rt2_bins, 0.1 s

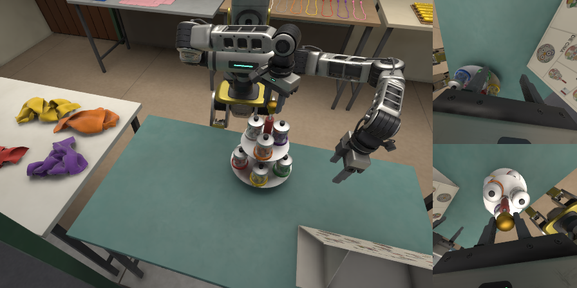R 368 116 338, 0 0 -100, -61 -79 0, 37. L 480 337 202, -1 -17 -99, 100 -3 -1, 68. Base. Camera 967 53 832, -64 -13 -76, -18 98 -2

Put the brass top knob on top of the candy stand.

0 128 128 126 128 128 128 191 128 128 128 128 128 128 97 128 128 128
